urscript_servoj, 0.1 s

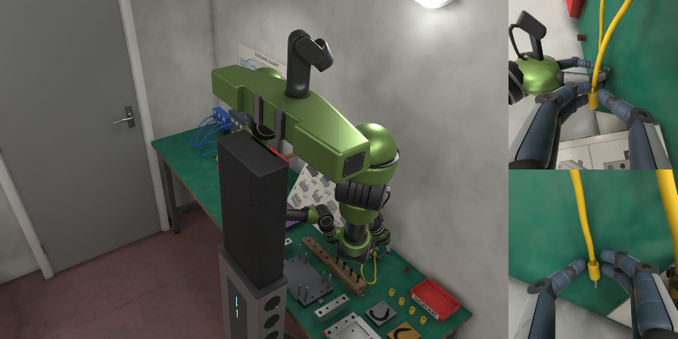R joints -34 15 60 -41 -74 -85, 509 -18 837, 1 1 -100, -65 76 0, 22, tips 0 -20 145, 12 19 146, -12 19 146. L joints -22 -18 95 4 -55 -16, 451 37 890, 73 -50 -45, -35 29 -89, 8, tips 0 13 144, 12 -11 146, -12 -13 147. Torso joints 792. Base. Camera -586 -753 2150, 44 69 -57, 84 -54 -1
servoj([-0.5901, 0.2672, 1.0529, -0.7227, -1.2990, -1.4869]) # right
rq_move(211) # right
set_thumb([0.000, -0.020, 0.145]) # right
set_index([0.012, 0.019, 0.146]) # right
set_middle([-0.012, 0.019, 0.146]) # right
servoj([-0.3799, -0.3082, 1.6622, 0.0761, -0.9570, -0.2777]) # left
rq_move(240) # left
set_thumb([0.000, 0.013, 0.144]) # left
set_index([0.012, -0.011, 0.146]) # left
set_middle([-0.012, -0.013, 0.147]) # left
set_torso([0.792])
set_base([0.000, 0.000, 0.0000])

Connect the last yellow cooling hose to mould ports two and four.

servoj([-0.5993, 0.2988, 1.0221, -0.7257, -1.3485, -1.4698]) # right
rq_move(212) # right
servoj([-0.3790, -0.3081, 1.6620, 0.0773, -0.9569, -0.2788]) # left
rq_move(255) # left
set_thumb([0.000, -0.008, 0.134]) # left
set_index([0.012, 0.004, 0.138]) # left
set_middle([-0.012, 0.007, 0.138]) # left
